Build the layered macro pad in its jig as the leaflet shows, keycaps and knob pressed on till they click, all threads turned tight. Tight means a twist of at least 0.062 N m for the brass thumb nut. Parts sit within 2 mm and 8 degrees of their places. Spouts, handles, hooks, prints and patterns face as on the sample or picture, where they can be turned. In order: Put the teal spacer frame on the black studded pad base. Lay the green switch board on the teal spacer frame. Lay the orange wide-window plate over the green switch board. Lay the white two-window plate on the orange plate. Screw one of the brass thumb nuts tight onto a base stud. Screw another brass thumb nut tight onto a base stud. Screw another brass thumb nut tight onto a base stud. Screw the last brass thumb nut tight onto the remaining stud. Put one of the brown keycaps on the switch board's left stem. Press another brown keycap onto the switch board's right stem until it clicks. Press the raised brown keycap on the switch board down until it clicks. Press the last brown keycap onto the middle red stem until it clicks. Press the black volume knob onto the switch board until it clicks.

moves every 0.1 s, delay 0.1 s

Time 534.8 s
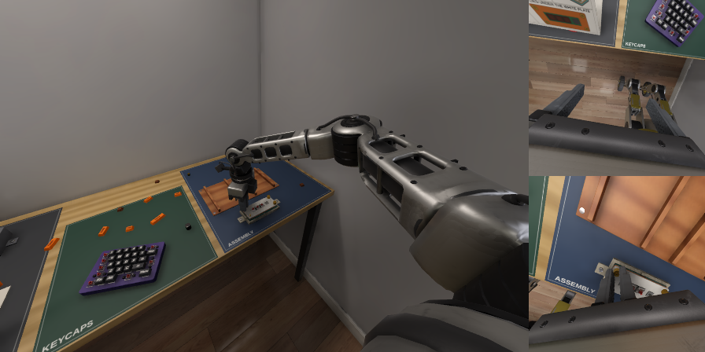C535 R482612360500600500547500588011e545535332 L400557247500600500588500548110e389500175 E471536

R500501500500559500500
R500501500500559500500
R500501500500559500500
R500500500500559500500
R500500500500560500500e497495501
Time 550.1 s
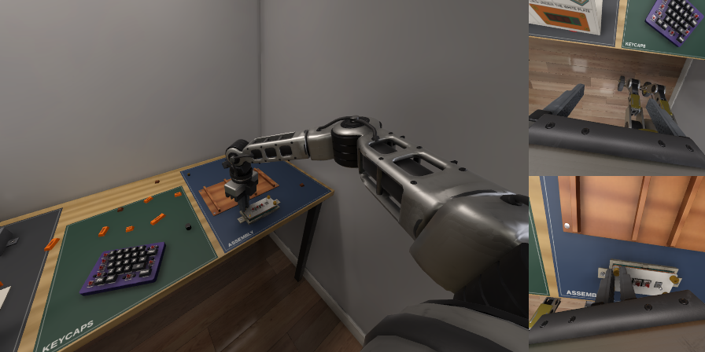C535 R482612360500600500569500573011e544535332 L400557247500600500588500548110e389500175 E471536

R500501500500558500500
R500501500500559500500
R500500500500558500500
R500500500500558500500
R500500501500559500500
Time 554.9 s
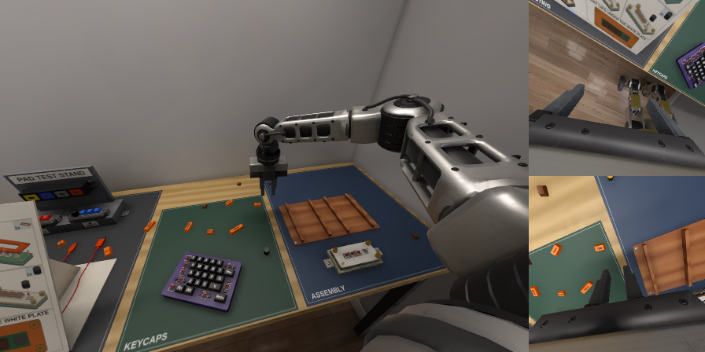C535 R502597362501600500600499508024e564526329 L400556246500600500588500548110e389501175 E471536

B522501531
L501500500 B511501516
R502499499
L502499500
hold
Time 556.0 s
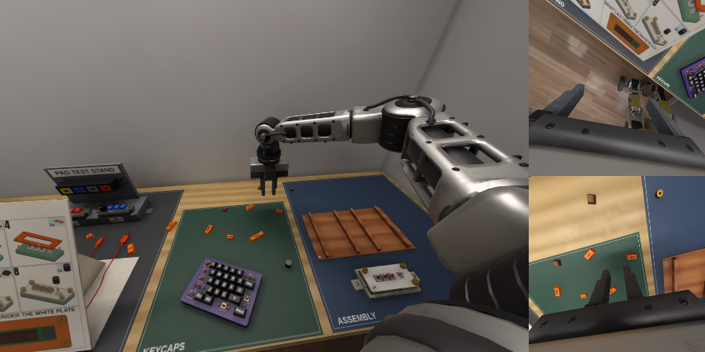C535 R503597363500600500599500513024e565526329 L400556247500600500588500548110e389500175 E471536

R510503510500473500500
R515505514500461500500
R517506516500454500500
R517505516500451500500
R517505516500450500500
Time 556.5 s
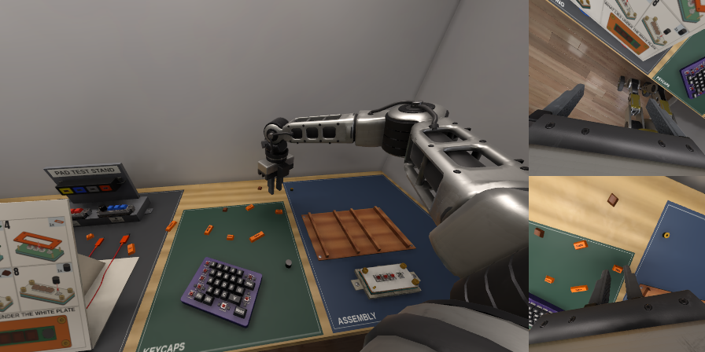C535 R510600370500600500567500575024e568529329 L400556247500600500588500548110e389500175 E471536

R517506517500450500500
R517506518500450500500e500501500
R517506518500450500500e500501500
R515506519500450500500
R515507518500450500500
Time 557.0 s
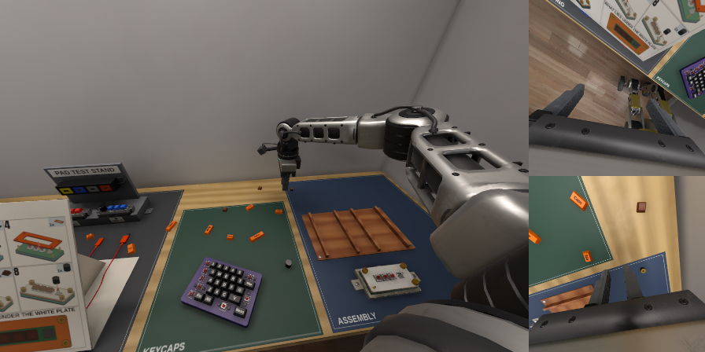C535 R520603380500600500480500598024e568532329 L400556247500600500588500548110e389500175 E471536

R514507519500450500500
R514507519500451500500
R512506519500452500500
R512506518501455500500
R509505513501466500500
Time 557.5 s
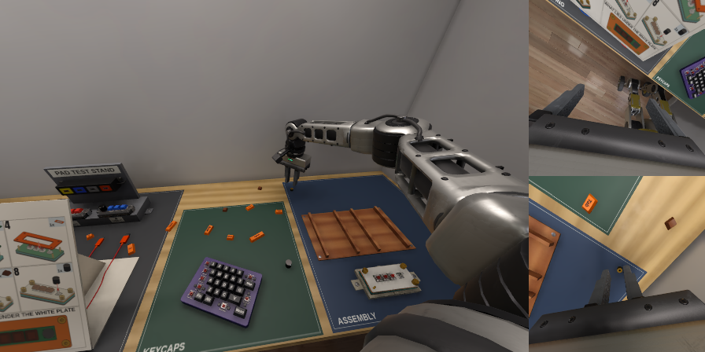C535 R527607390500600500411500546024e564536330 L400556247500600500588500548110e389500175 E471536

R506503508500479500500
R502501504500490499500
hold
hold
R501500500500500500500
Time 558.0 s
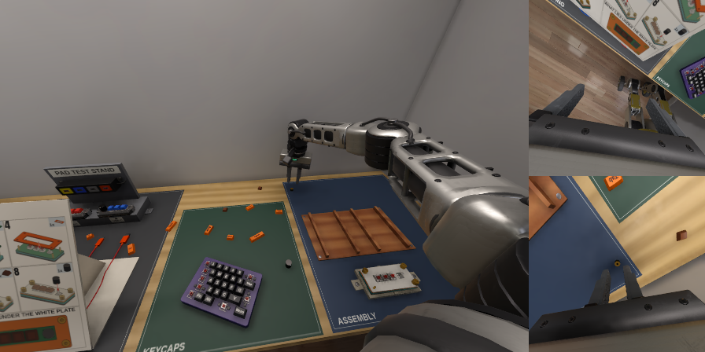C535 R528607392500600500404500528024e562537330 L400556247500600500588500548110e389500175 E471536

hold
R500500500
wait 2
R499508500500500500496
R499516500
R499519500
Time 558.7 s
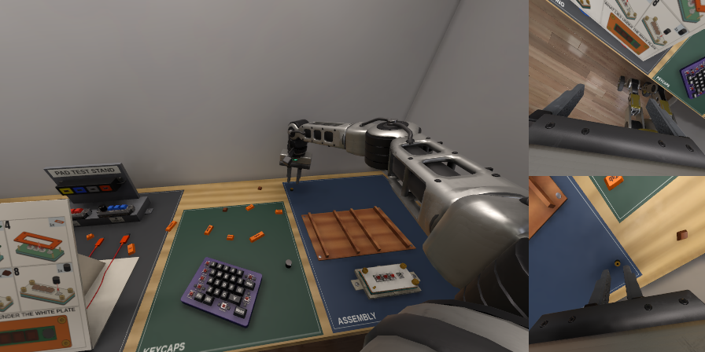C535 R528610392500600500404500528020e561539330 L400556247500600500588500548110e389500176 E471536

R499517500
R499513500
R500510500
R500506500
hold
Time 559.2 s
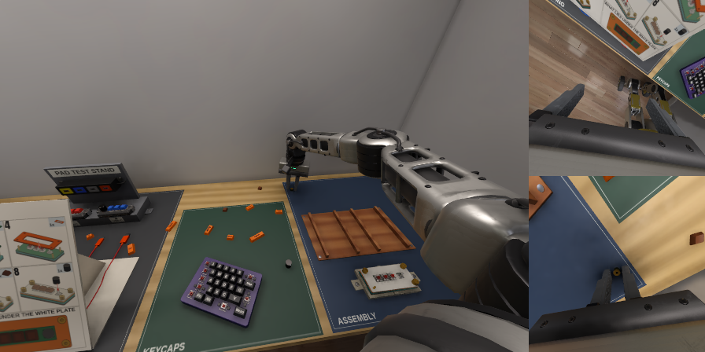C535 R528617392500600500404500528020e559542330 L400556247500600500588500548110e389500175 E471536

hold
R500500500500500500488
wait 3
R500500500500500500496
hold
hold
R500491500
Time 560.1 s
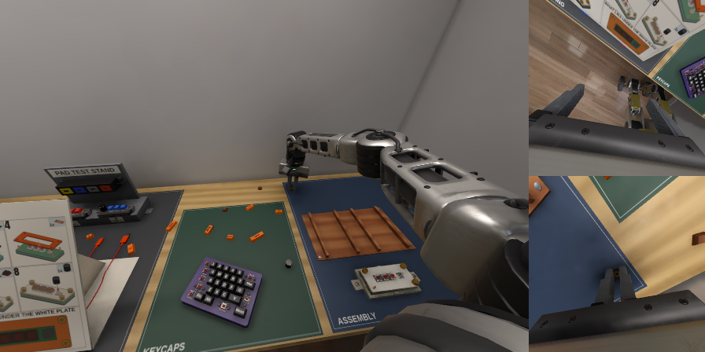C535 R528617392500600500404500528011e559542330 L400556247500600500588500548110e389500175 E471536

R500482500
R500473499500499500500
R501470494500497500500
R503474479500489500500
R506481463500481500500e543483488
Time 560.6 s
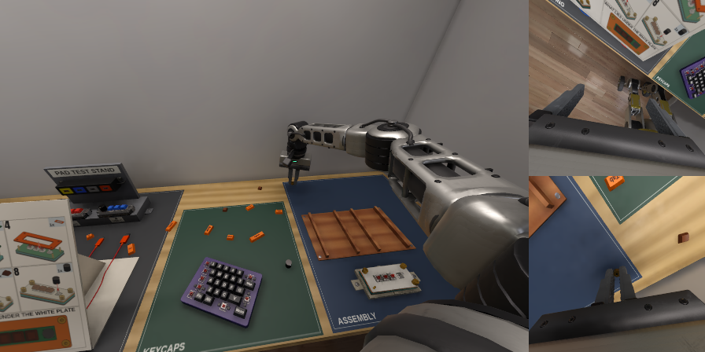C535 R528606390500600500403500524011e567535329 L400556247500600500588500548110e389500175 E471536

R508485453500475501500e545486482
R508486446499472501500e544491480
R507488451499474500500e535494481
R505491465499482500500
R503496480499490499500
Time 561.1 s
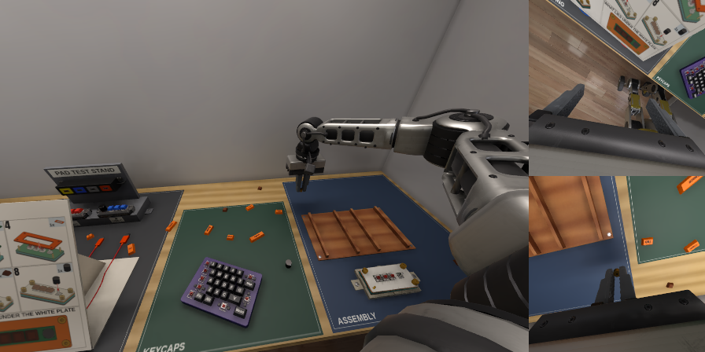C535 R532598365499600501402500479011e588530319 L400556247500600500588500548110e389500176 E471536

hold
hold
hold
hold
B496500498
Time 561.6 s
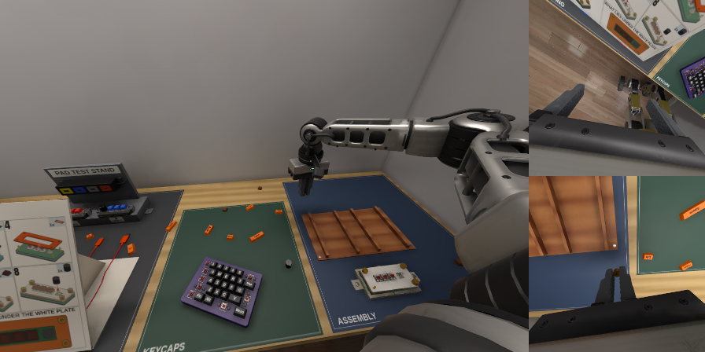C535 R532597362500600500404500474011e589530319 L400556247500600500588500548110e389500175 E471536

R500500500500499500500 B484500493
B468500486
B455501481
R501499498 B447501477
R500500499 L500500500 B445501476
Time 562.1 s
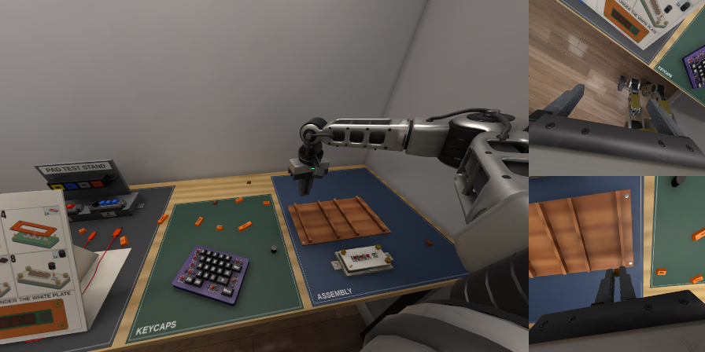C535 R532597362500600500404500473011e589530319 L400556247500600500588500548110e389500175 E471536

B450501478
B460501483
B475501489
B490500495
hold
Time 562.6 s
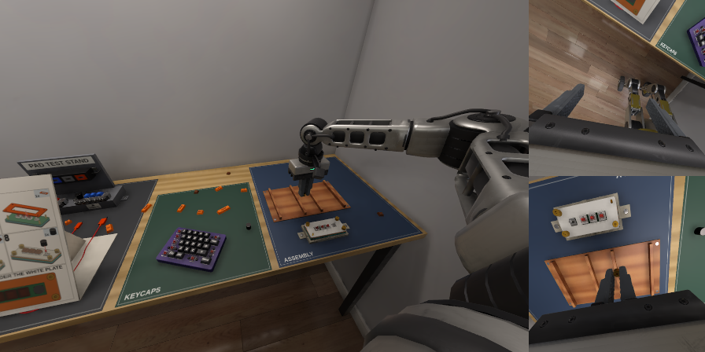C535 R532597362500600501404500473011e589530319 L400556247500600500588500548110e389500176 E471536

hold
hold
hold
hold
R500501499500499500500
R501502491500496500500
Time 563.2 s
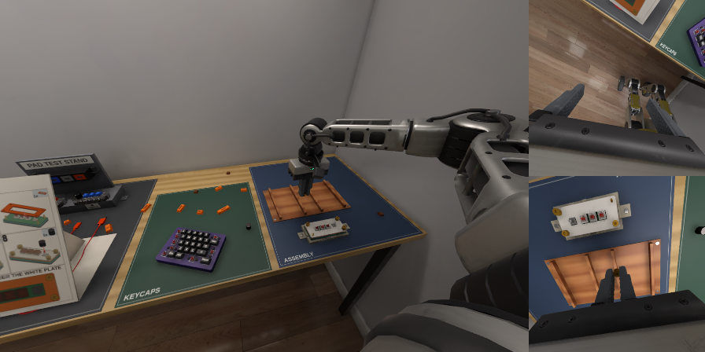C535 R532597362500600500404500473011e589530319 L400556247500600500588500548110e389500176 E471536

R503505481500490500500
R506509465500481500500
R508514451499474500500
R509516448499473500500
R508516455499477500500
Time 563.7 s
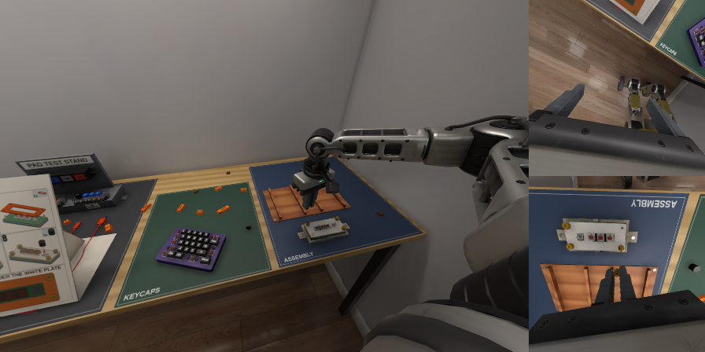C535 R535602345500600500417500444011e599532311 L400556247500600500588500548110e389500176 E471536

R504514473500486500500
R501511491
R500507500
hold
R500500500
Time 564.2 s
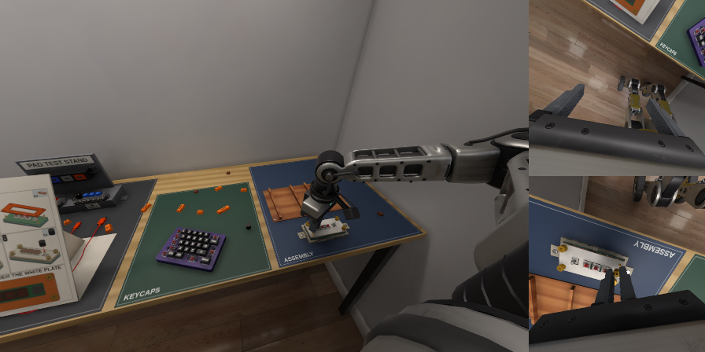C535 R537608335500600500428500430011e601534308 L400556247500600500588500548110e389500176 E471536

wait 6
R500500501
hold
hold
hold
R499500499
R499500497
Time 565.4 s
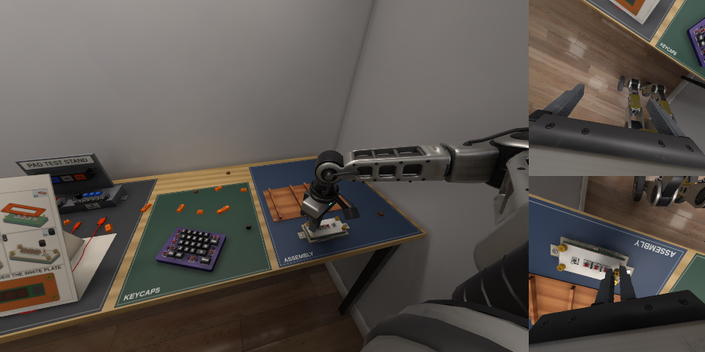C535 R537608335500600500428500431011e601534309 L400556247500600500588500548110e389500176 E471536

R499501496
R499502495
R499502496
R500503498
R500505499
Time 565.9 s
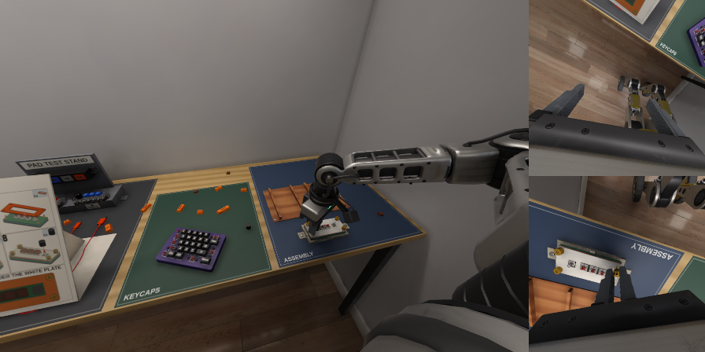C535 R536609333500600500428500431011e601534309 L400556247500600500588500548110e389500176 E471536

R500506500
R500505500
R500505500
hold
hold
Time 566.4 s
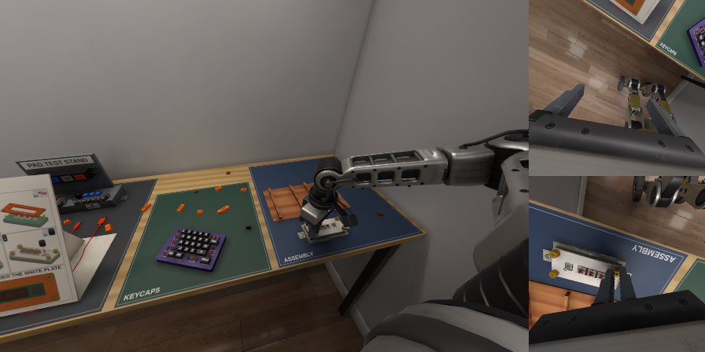C535 R536611333500600500428500431011e600535309 L400556247500600500588500548110e389500176 E471536

R500501501
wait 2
R500501500500512500500
R500501500500527500500
R500501501500542500500
R500501501500553500500e499498502
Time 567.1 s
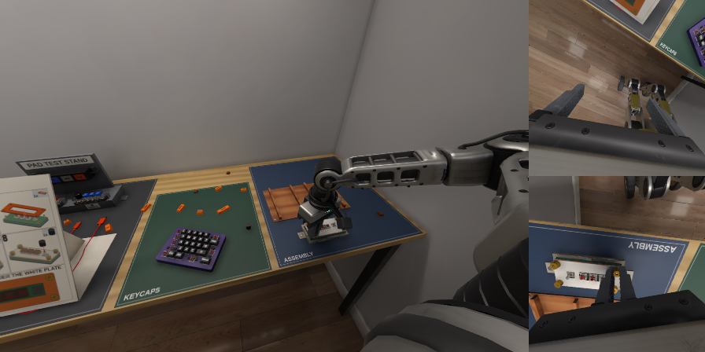C535 R536611333500600500408500461011e600535309 L400556247500600500588500548110e389500176 E471536

R500501501500558500500
R500501501500560500500
R500501500500560500500
R500500500500560500500
R500500501500559500500
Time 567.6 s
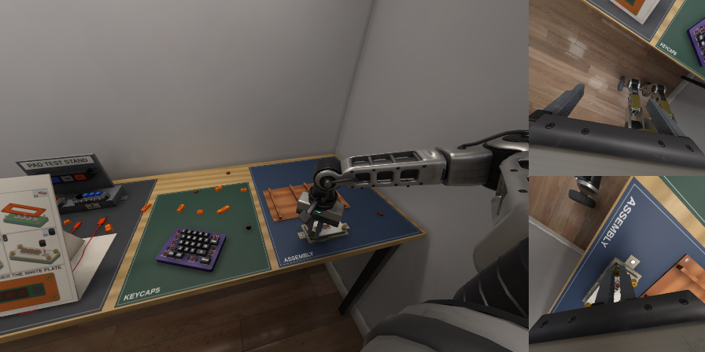C535 R536611333500600500424501564011e600535309 L400557247500600500588500548110e389500176 E471536

R500500501500559500500
R500501501501560500500e500498501
R500501501501560500500
R500500501500559500500
R500500501500559500500
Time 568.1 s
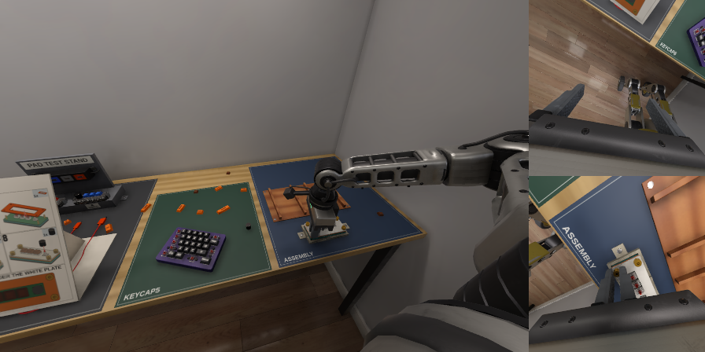C535 R536611333500600499523501597011e601535309 L400556247500600500588500548110e389500176 E471536

R500500501501559499500
R500500501501559499500
R499500500500559500500
R500500500500560500500e501498500
R500500501500560500500
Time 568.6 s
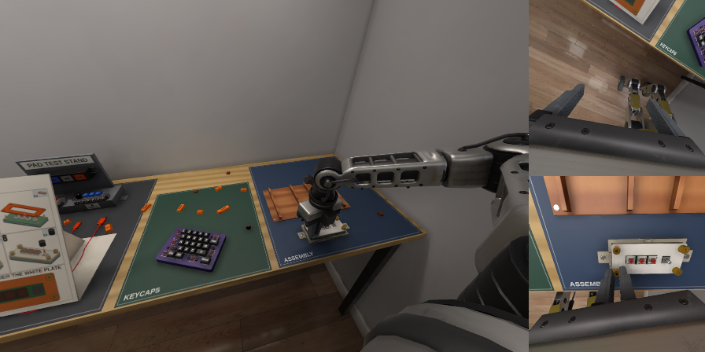C535 R536612333500600499598500522011e601536309 L400556247500600500588500548110e389500176 E471536

R500500501500559500500
R500500501501559500500
R500500500501559499500
R499500500500559500500
R499500500500558500500e499498502
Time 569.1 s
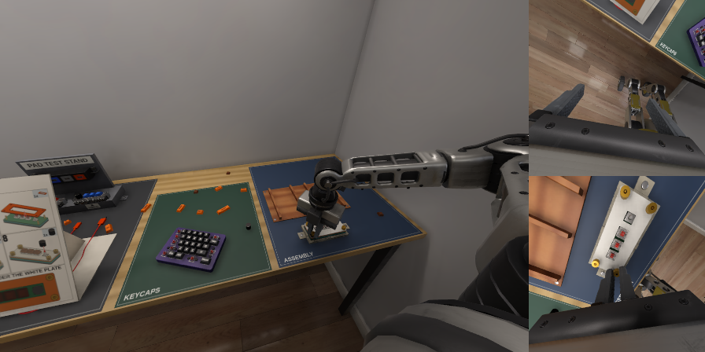C535 R536612333500600500564500423011e601536309 L400557247500600500588500548110e389500176 E471536

R500500501500547500500
R500500501500534500510
R500500501500519500507
hold
hold
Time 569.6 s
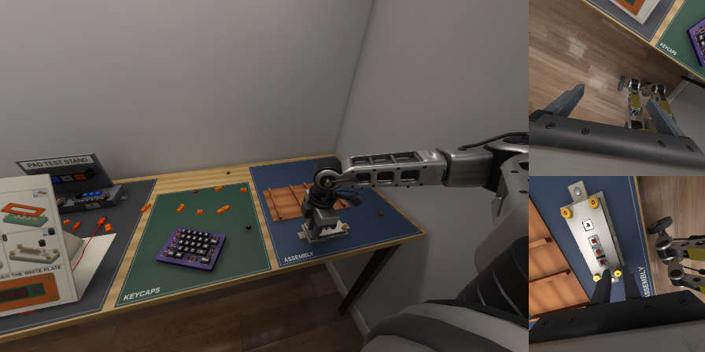C535 R536611333500600500515500401018e601536309 L400556247500600500588500548110e389500176 E471536

hold
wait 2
R500501499500488500500
R500501499500474500500
R500500499500458500500
R500500500500447500500
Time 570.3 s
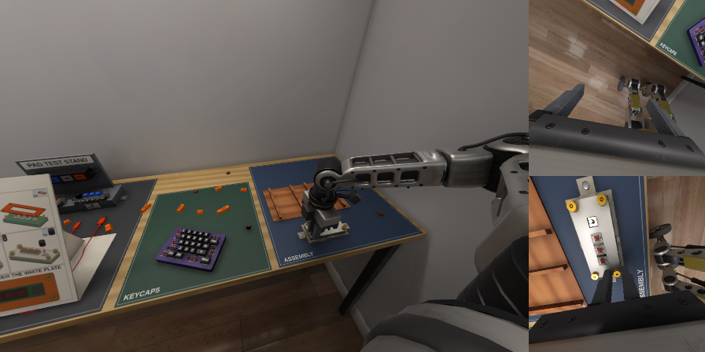C535 R536612333500600500541500409018e601536309 L400556247500600500588500548110e389500176 E471536

R500500500500442500500
R500500500500441500500
R500500500500441500500e500497501
R500500500500441500500
R500500501500441500500
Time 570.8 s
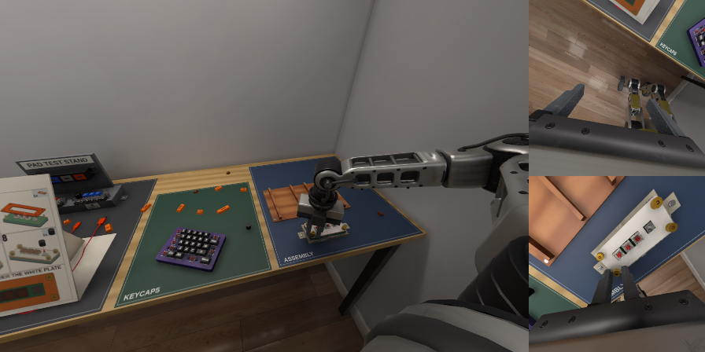C535 R536612333500600500600500493018e601535309 L400556247500600500588500548110e389500176 E471536

R500500500500441500500
R500500500500441500500
R501500500500441500500
R501500500500441500500e500496501
R500500500500441500500
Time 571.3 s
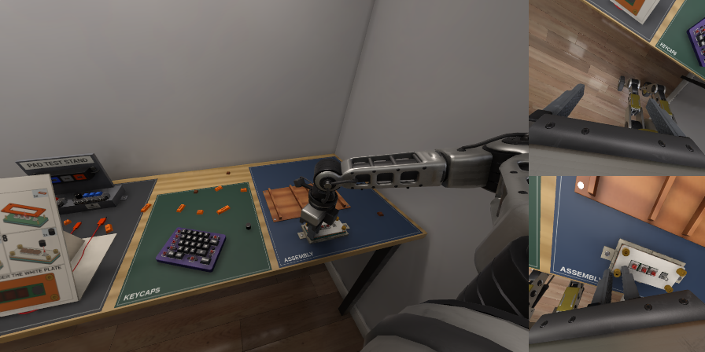C535 R536612333500600500551500586018e601535309 L400557247500600500588500548110e389500176 E471536

R499500500500441500500
R500500500499441500500
R500500500499441500500
R500500500500441500500
R500500500500441500500
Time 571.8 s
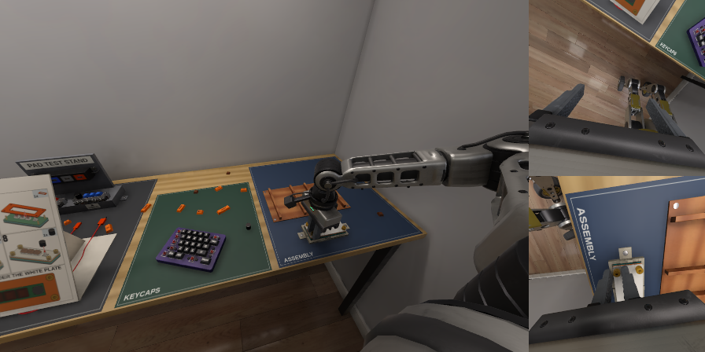C535 R536612333500600500446500584018e600535309 L400557247500600500588500548110e389500176 E471536

R500500500500441500500
R500500500500441500500e500497501
R500500500500441500500
R500500500500441500500
R500500500500443500500
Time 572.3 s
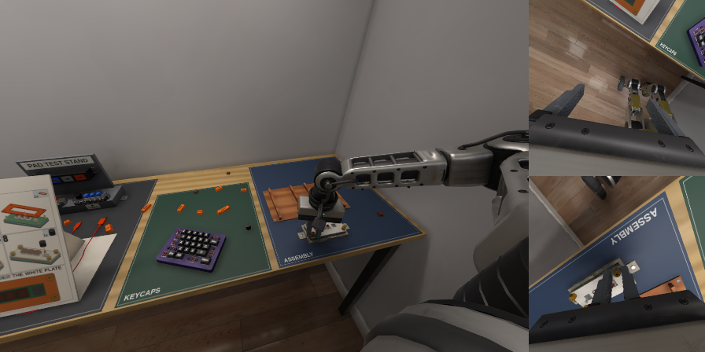C535 R536612333500600500401500490018e601535309 L400557247500600500588500548110e389500176 E471536

R500500500500453500500
R500500500500466500482
R500500500500482500500
hold
hold
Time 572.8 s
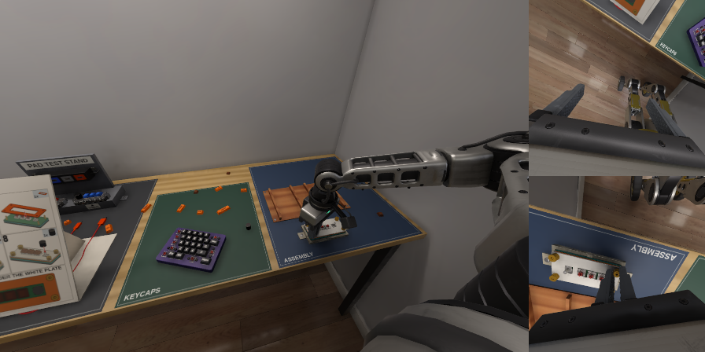C535 R536612333500600500426500432011e601535309 L400557247500600500588500548110e389500176 E471536

R500500500500502500500
R500500500500512500500
R500500500500525500500
R500500500500541500500e499498502
R500500500500553500500
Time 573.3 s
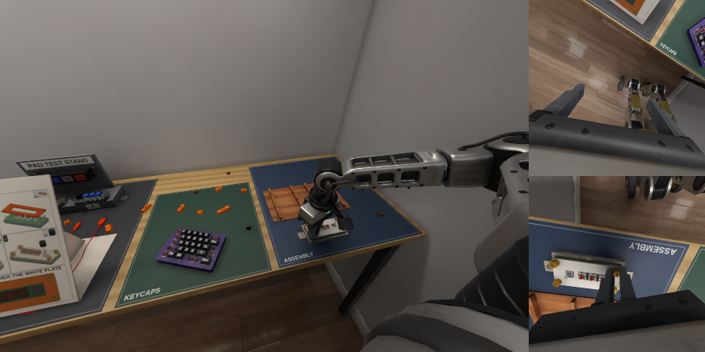C535 R536612333500600500411500454011e600535309 L400557247500600500588500548110e389500176 E471536

R500500500500558500500
R500500500500559500500
R500500500500559500500
R500500500500559500500
R501500500500559500500e500498501
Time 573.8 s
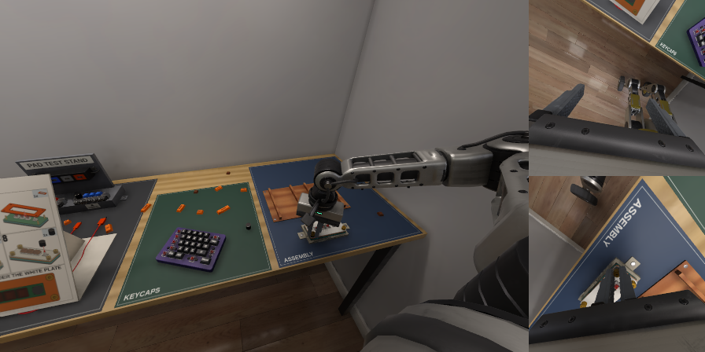C535 R536612333500600500418500557011e601535309 L400556247500600500588500548110e389500176 E471536

R501500500500559500500
R500500500500559500500
R500500500500559500500
R500500500500559500500
R500500500500559500500
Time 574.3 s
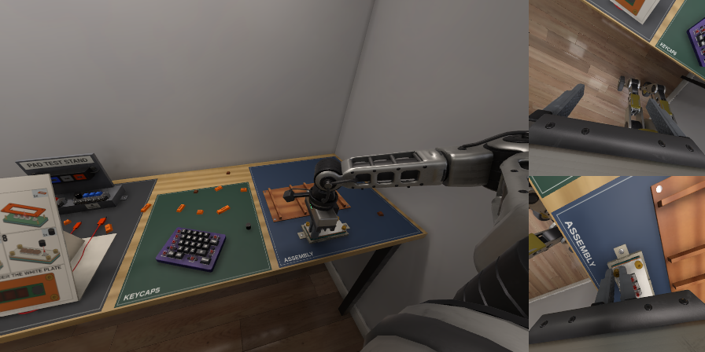C535 R536612333500600500514500599011e601535309 L400556247500600500588500548110e389500176 E471536

R500500500500559500500
R500500500500559500500e500498501
R500500500500559500500
R500500500500559500500
R500500500500559500500
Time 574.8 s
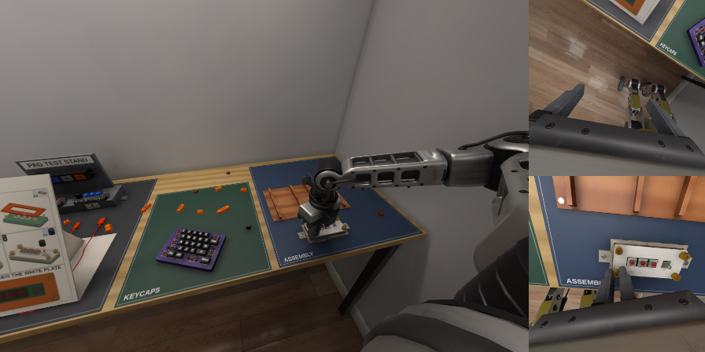C535 R536612333500600500595500532011e601535309 L400556247500600500588500548110e389500176 E471536

R500500500500559500500
R500500500500559500500
R500500500500559500500
R500500500500559500500e499499501
R500500500500557500500
